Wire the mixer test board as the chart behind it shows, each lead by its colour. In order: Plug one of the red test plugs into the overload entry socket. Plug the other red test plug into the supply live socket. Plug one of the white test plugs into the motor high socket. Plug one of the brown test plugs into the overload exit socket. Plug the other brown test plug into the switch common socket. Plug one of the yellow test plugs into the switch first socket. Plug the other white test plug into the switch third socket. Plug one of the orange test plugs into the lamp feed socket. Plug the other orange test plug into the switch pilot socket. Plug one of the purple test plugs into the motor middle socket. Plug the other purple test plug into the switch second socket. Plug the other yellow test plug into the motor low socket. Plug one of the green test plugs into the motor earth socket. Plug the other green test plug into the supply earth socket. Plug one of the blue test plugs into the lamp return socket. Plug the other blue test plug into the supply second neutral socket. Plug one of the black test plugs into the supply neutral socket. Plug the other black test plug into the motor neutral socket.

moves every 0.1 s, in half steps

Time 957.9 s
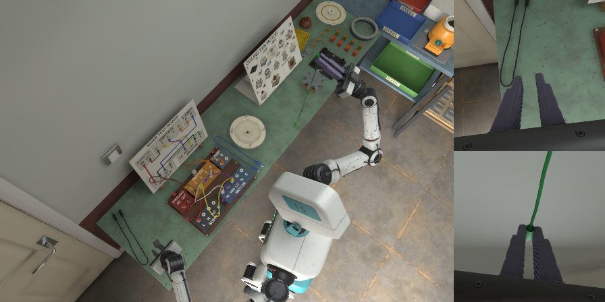C567 R595778464417458537459500409012e673870405 L440912308462587532563499577020e493851216

hold
hold
hold
hold
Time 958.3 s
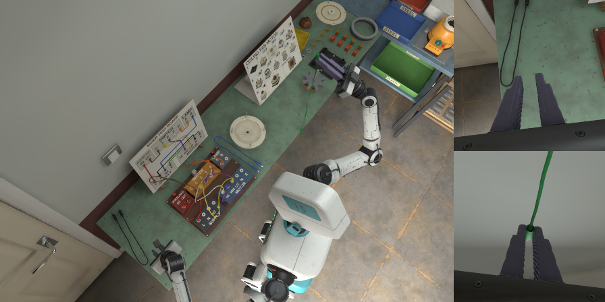C567 R595778464417458537459500409012e673870405 L440912308462587532563499577020e493851216

hold
hold
hold
hold
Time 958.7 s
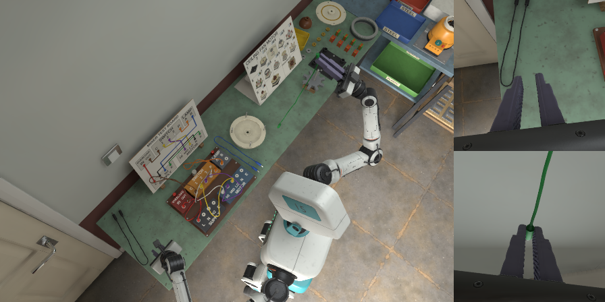C567 R595778464417458537459500409012e673870405 L440912308462587532563499577020e493851216

hold
hold
hold
hold
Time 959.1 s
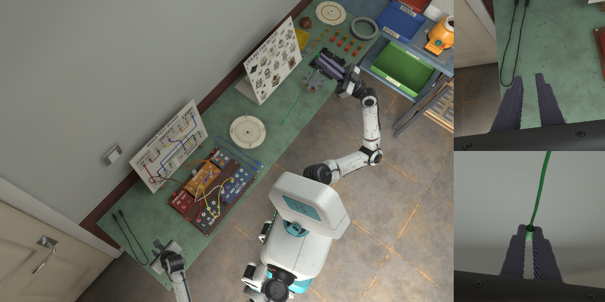C567 R595778464417458537459500409012e673870405 L440912308462587532563499577020e493851216

hold
hold
hold
hold
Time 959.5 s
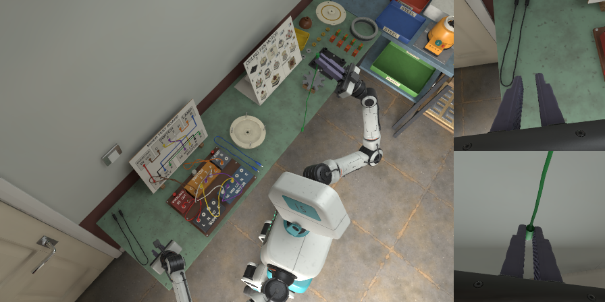C567 R595778464417458537459500409012e673870405 L440912308462587532563499577020e493851216

hold
hold
hold
hold
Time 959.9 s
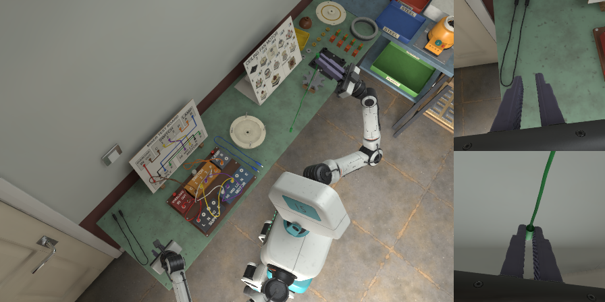C567 R595778464417458537459500409012e673870405 L440912308462587532563499577020e493851216

hold
hold
hold
hold
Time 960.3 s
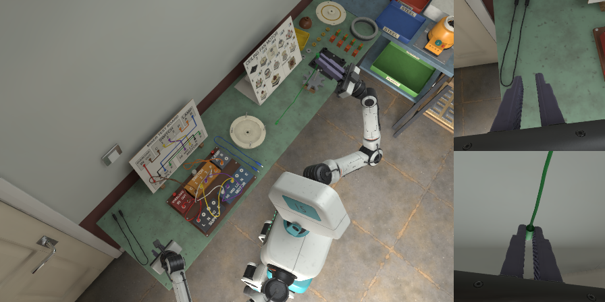C567 R595778464417458537459500409012e673870405 L440912308462587532563499577020e493851216

hold
hold
hold
hold
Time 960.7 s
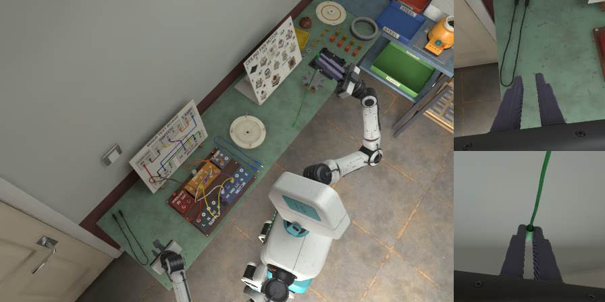C567 R595778464417458537459500409012e673870405 L440912308462587532563499577020e493851216

R499500498 L500498500500500500503
R494500492503500497500 L504490502
R485500484509500495500 L515480509500502500500
R469500468517498489500 L542476530500508500500
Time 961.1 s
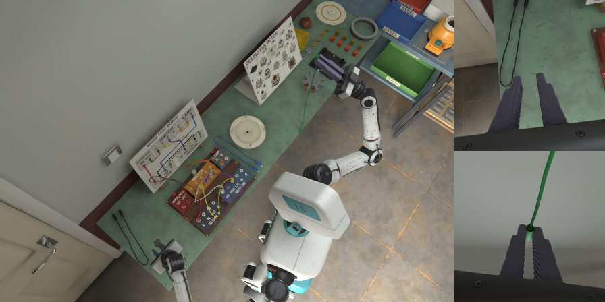C567 R593778462416458536459504409012e673870405 L441909308462587532564500577023e493850216

R455502451526496484500 L572480555503516500500
R440502432535494480500 L594490568504522499500
R428504420542494476500 L603496574504526499500e481498528
R419506409550492475500 L604500575504526499500e476498534
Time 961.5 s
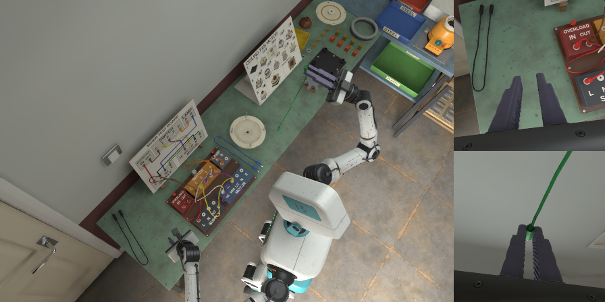C567 R581779448409464523465532412012e670869410 L460906322467586540575498566023e490850221

R417510403554488474500 L606500577506528501500e474500544
R418510402555486476500 L606502577506530501500e473502550
R422512401556486480500 L606500577508532501500e473504555
R424514402557484485500 L606500577508532501500
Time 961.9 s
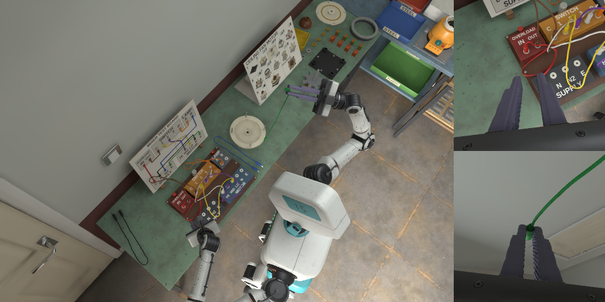C567 R563781427403476502481571432012e664864422 L484906339476583550588496548023e484850232

R426514405558482486500 L606500577510530502500
R429516408558482489500 L606500577510530502500
R433518410555480492500 L604500575510530502500
R439528418552480494500 L604500575511528504500e487512598
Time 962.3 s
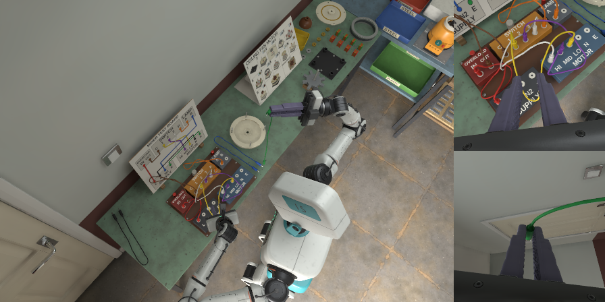C567 R547785406403489480496594467012e652854434 L507907356487579559596496527023e479853250

R446540430546482496500 L604500575512526506500
R459556449536484500500 L604500575509526505500
R470568460527486501500 L603504574509524505500
R483572475517492502500 L591514565508518504500
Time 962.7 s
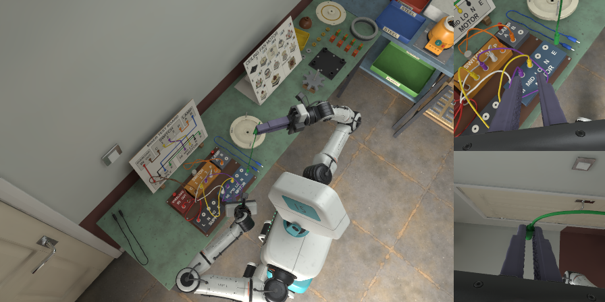C567 R537797394406498467499600495012e648852437 L530907372496574567600499508023e479857275

R492566486510496500500 L574524553507514502500
R496552495 L544526532506508501500
R499534498 L519522511e508512517
R499518498e503512495 L504512502e503504503
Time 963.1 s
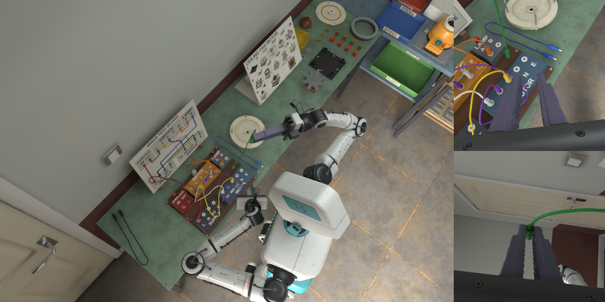C567 R536808392406499465499600500012e655856432 L541912380499572569600500501023e483863286

Re494506502 L500504500
hold
hold
hold
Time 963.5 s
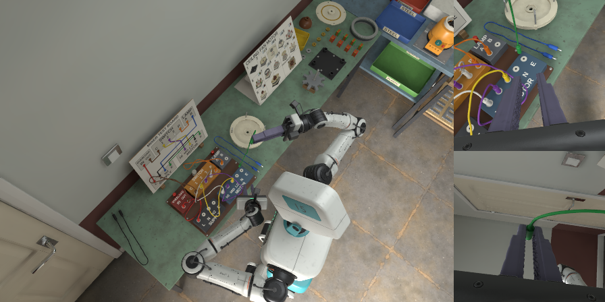C567 R535809392406500465500600500012e654857432 L541913380499572569600500501023e483863286

hold
hold
hold
hold
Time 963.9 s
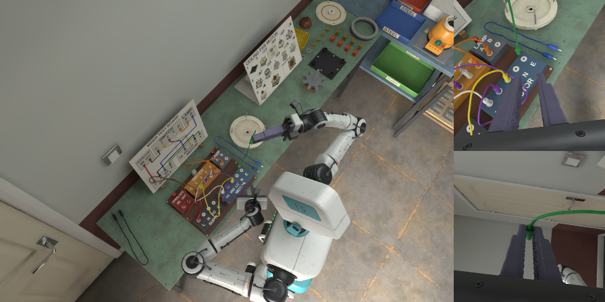C567 R535809392406500465500600500012e654857432 L541913380499572569600500501023e483863286

hold
hold
hold
hold
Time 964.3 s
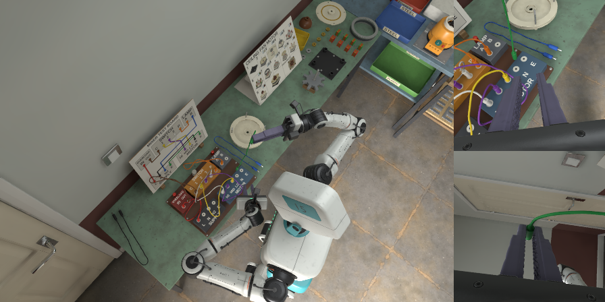C567 R535809392406500465500600500012e654857432 L541913380499572569600500501023e483863286

hold
hold
hold
hold
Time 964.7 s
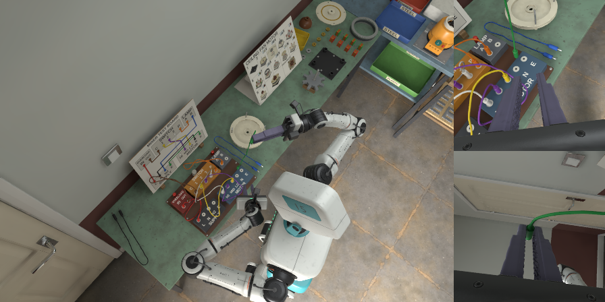C567 R535809392406500465500600500012e654857432 L541913380499572569600500501023e483863286

hold
hold
hold
hold
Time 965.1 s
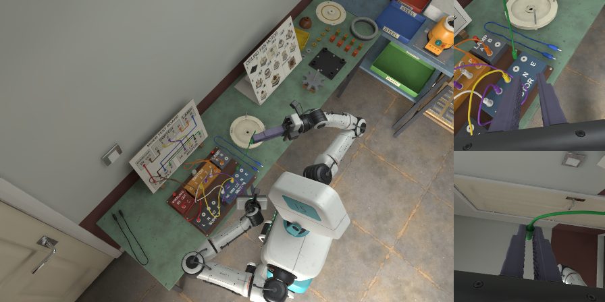C567 R535809392406500465500600500012e654857432 L541913380499572569600500501023e483863286

hold
hold
hold
hold
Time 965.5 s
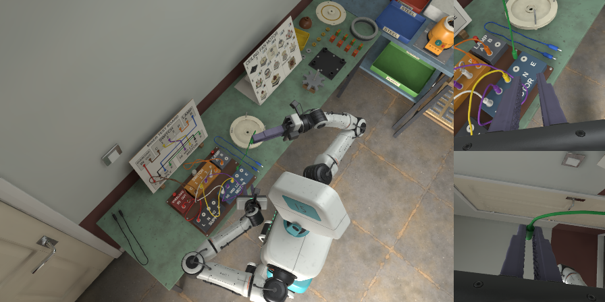C567 R535809392406500465500600500012e654857432 L541913380499572569600500501023e483863286

L496510511
L492520525
L488530536501500502500
L485540545501500504500
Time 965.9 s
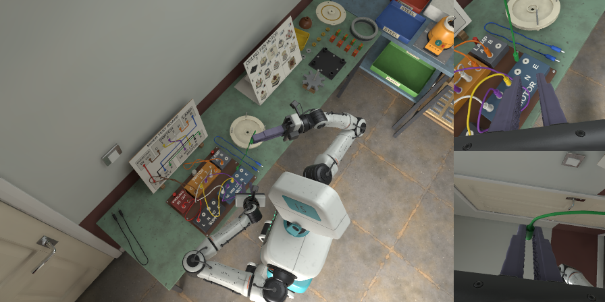C567 R535809392406500465500600500012e654857432 L540917384499572570600500502023e484865288

L483544549501500504500
L482542551502500506500
L482542551504500505500
L483542549504500505500e516514526
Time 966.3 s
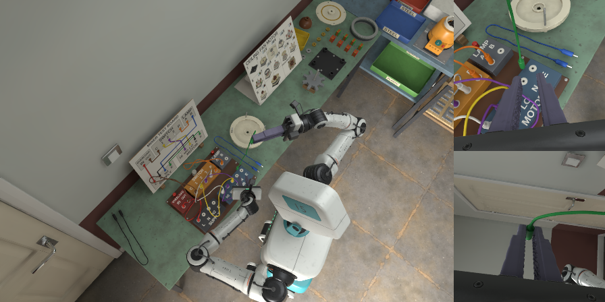C567 R535809392406500465500600500012e654857432 L536926396496571571600504501023e488871293

L483542549502500506500e517514527
L485542551
L488542548501500502500
L488538546
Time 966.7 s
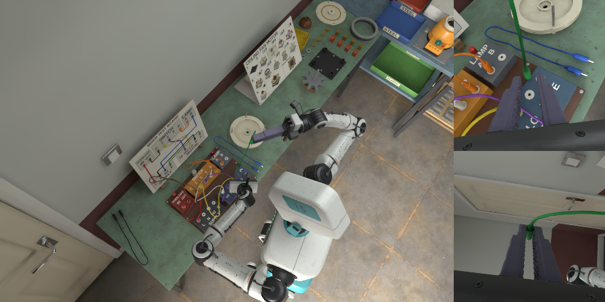C567 R535809392406500465500600500012e654857432 L533936407494570571600507501023e492875299

L492532535
L495522522
L497512513
L499506506
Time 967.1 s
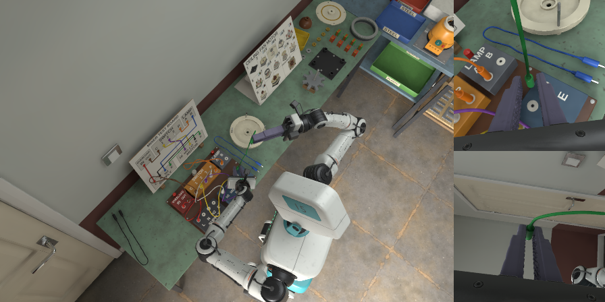C567 R535809392406500465500600500012e654857432 L531941413494570572600507502023e496877303

L500502503
hold
hold
L500500500500500500477
hold
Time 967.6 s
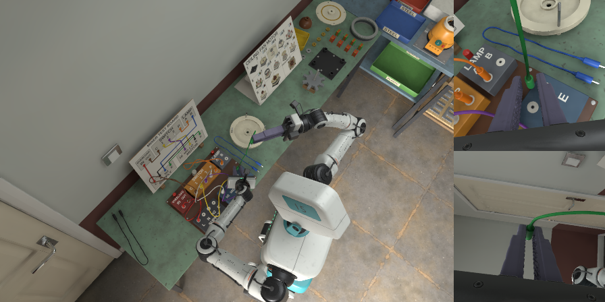C567 R535809392406500465500600500012e654857432 L531941413494570572600507501023e496878303

hold
hold
hold
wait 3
R499516511 L499490498
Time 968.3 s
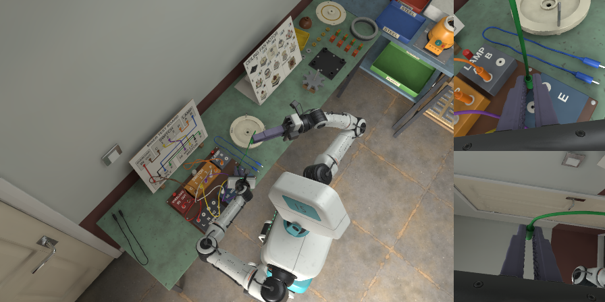C567 R535809392406500465500600500012e654857432 L531941413494570572600507501012e496878303

R496534527 L497476497500498500500
R494550541 L495448494499488498500e492470506
R493564549 L492422486495478497500e492458512
R491572553 L483402473493466495500e490454510
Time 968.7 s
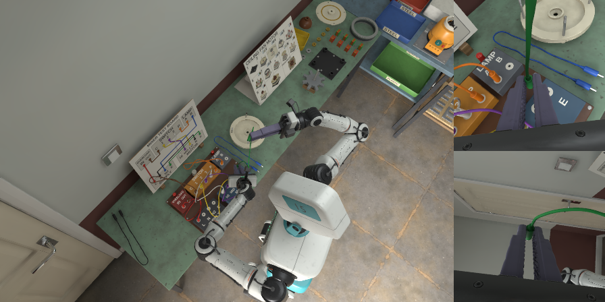C567 R534819400406499465499600499012e659863427 L530930411489571570599506510012e494872304

R490574554 L471400454495458494500e490458503
R491574553 L452422428496452495500e483464488
R491572553 L436450405497448497500
R491572553 L427476394500446497500
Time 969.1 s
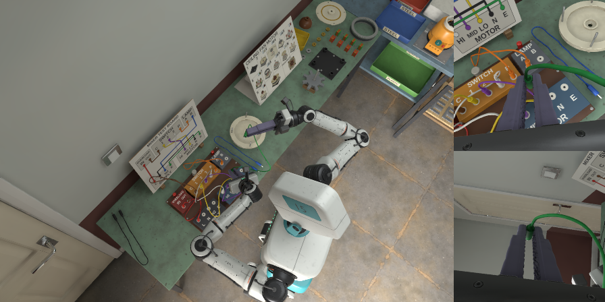C567 R532835412407499465499600499012e661871422 L521913396469573561590503543012e490865301

R490572552502500496500 L425494388502446499500e477506452
R490566549 L427512390502450499500
R493556542 L432528400503456500500
R495540529 L454552430503470500500
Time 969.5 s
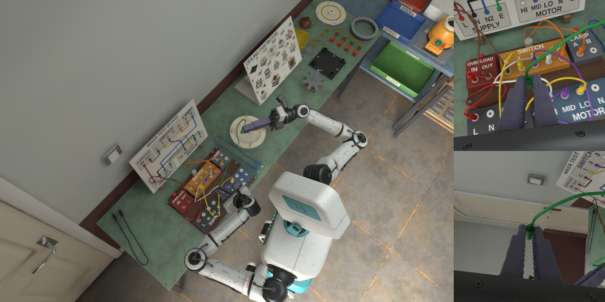C567 R531850422407500464500600500012e660875421 L505915374450572548569500572012e485869289

R497524518 L476566460501484502500e501532473
L490552485
L496530495500498500500
R500500500 L500514497
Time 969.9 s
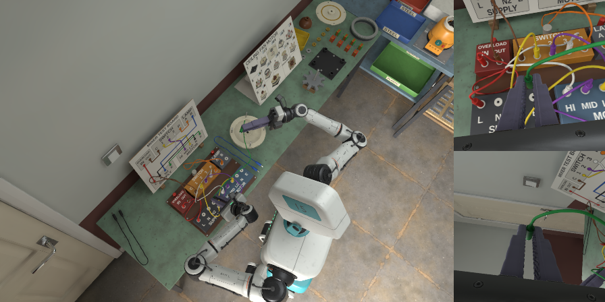C567 R530853424407500465500600500012e660875421 L502925369446572545564500577012e486874285

hold
L500500500
hold
hold
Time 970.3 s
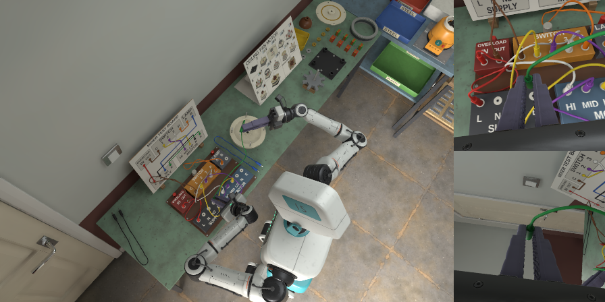C567 R530853424407501465501600500012e660875421 L502926368446572544564500577012e486874284

hold
hold
hold
hold
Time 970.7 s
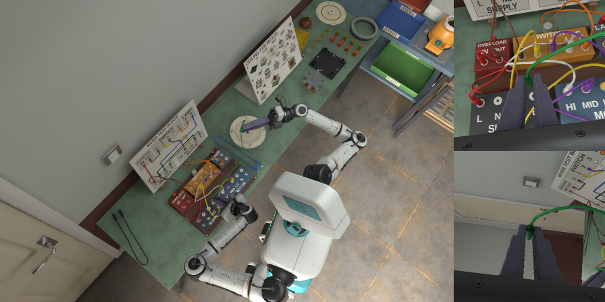C567 R530853424407501465501600500012e660875421 L502926368446572544564500577012e486874284

hold
hold
hold
hold
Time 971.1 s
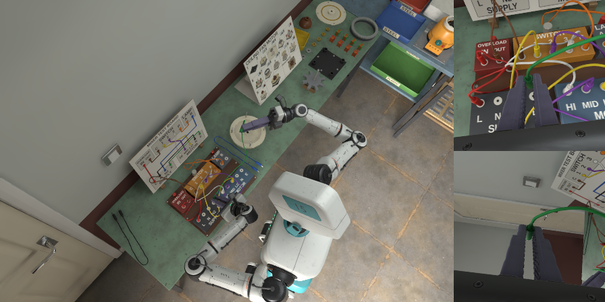C567 R530853424407501465501600500012e660875421 L502926368446572544564500577012e486874284

L500514500
L500528500499498498500
L500540500
L502548499499500498500
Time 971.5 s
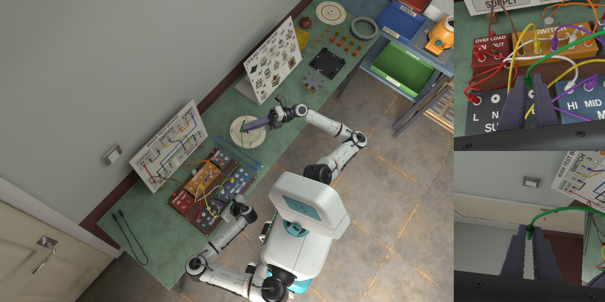C567 R530853424407501465501600500012e660875421 L502931368446572543563500578012e487877284

L502540499e504512499
L500528500
L501520502
L500516500
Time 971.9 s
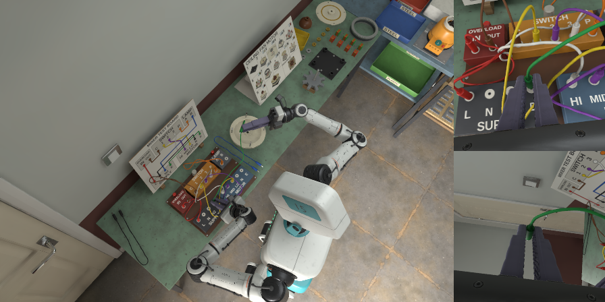C567 R530853424407501465501600500012e660875421 L502939368447573543563500578012e488880284

L500512500
L500510500
L500508500
hold
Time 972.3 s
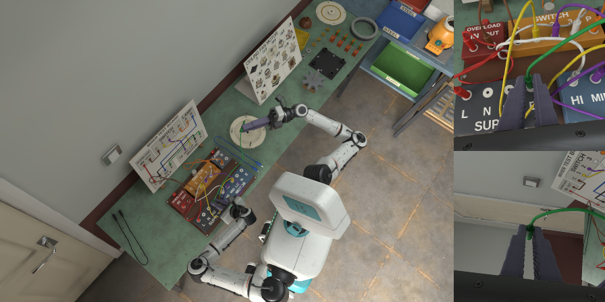C567 R530853424407501464501600500012e660875421 L502940368446572544563500578012e488881284

hold
L500514497497500497500
L500522497496500495500
L501528494493500495500
L501534492492500493500
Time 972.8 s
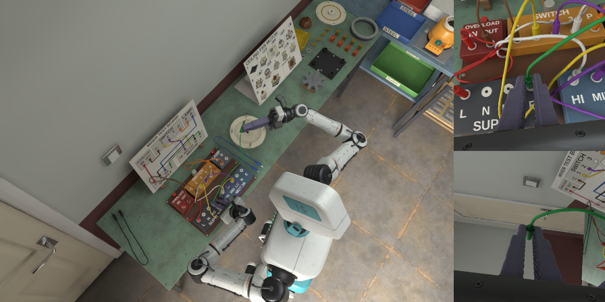C567 R530853424407500465500600500012e660875421 L502942368447573543563500578012e488881283

L502532490
L502524490
L501514494496500498500
L500502500500500500500
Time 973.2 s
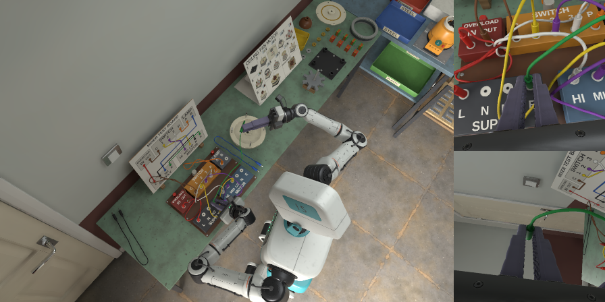C567 R530853424406500465500600500012e660875421 L502942369447573543563500577012e488882283

L500500500e498494504
L500498500500500500500
hold
hold
L500500500501500502510
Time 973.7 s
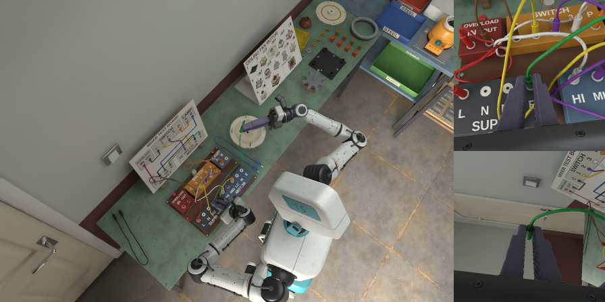C567 R530853424407501465501600500012e660875422 L502942369447573543563500577012e488881284

L500500500501500502509
hold
hold
hold
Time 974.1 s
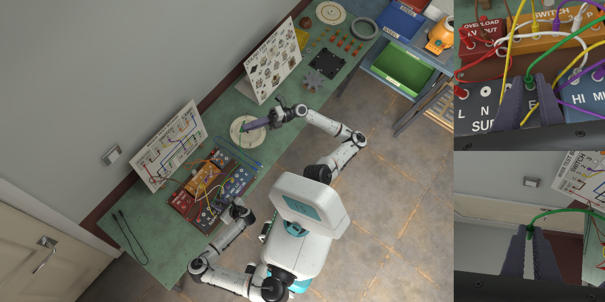C567 R530853424407501464501600500012e660875422 L502942369447573543563500577021e488881284

hold
L503494497
L509486492
L522468480
L540442463
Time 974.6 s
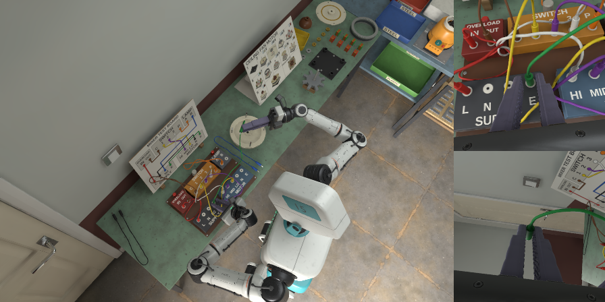C567 R530853424407501464501600500012e660875422 L504939366447573544563500577021e488881283

R502504499503500500500 L539432453489498486500e489474499
R503514497507500499500 L524442450470498465500e481460489
R504536492520500499500 L499446442463500458500e474456462
R506564485540498499500 L470444424471500464500e471456426
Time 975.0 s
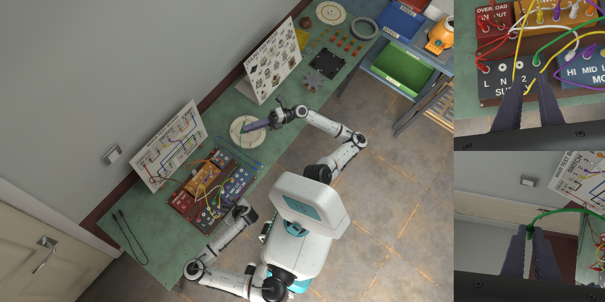C567 R531857424407503465501600508012e661876420 L509925355463588530563501578021e484874279

R508582481557494498500 L441450411484500477500e476458396
R511590481567492497500 L420464413
R511592481572488496500 L409474416500500500500
R511588481570486495500e505500491 L405476417502500506500
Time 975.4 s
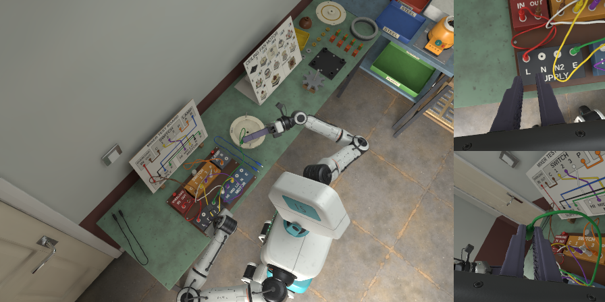C567 R533876420409522465500585553012e663878417 L493917336472593524563499577021e480866253

R511586481570482495500e503498495 L403476419503500507500
R511584481570478495500e501492502 L403478419506498508500
R511586481567474494500e501488507 L405478417508498509500
R511588481566472493500e499486511 L405476417506500511500
